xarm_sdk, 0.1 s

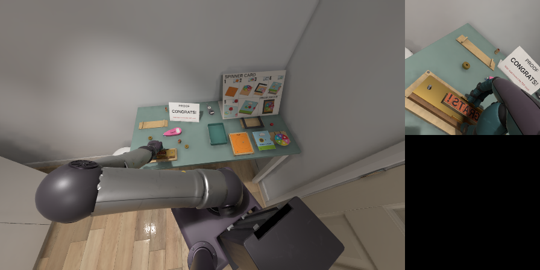R 466 148 42, 0 0 -100, 91 -42 0, 36, tips 15 21 124, 24 72 125, 6 72 125, -10 42 56, -22 42 51. Base. Head -32 56. Camera 2 118 793, 47 -30 -83, -53 -85 0
arm.set_servo_cartesian([466.4, 148.2, 41.7, -180.0, 0.3, 65.3])
arm.set_gripper_position(319)
arm.move_thumb(15.1, 20.7, 124.2)
arm.move_index(23.7, 71.7, 125.1)
arm.move_middle(6.1, 71.7, 125.2)
arm.move_ring(-10.4, 42.0, 55.9)
arm.move_little(-21.8, 41.5, 51.1)
base.move(0.0, 0.0, 0.0)
head.move(-32.2, 55.9)

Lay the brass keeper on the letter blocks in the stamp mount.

arm.set_servo_cartesian([466.7, 148.4, 37.3, -179.9, 0.2, 65.3])
arm.set_gripper_position(187)
arm.move_thumb(17.9, 52.0, 114.2)
arm.move_index(21.6, 55.7, 121.1)
arm.move_middle(5.5, 56.8, 119.9)
arm.move_ring(-10.6, 42.3, 55.7)
arm.move_little(-21.4, 41.5, 51.0)
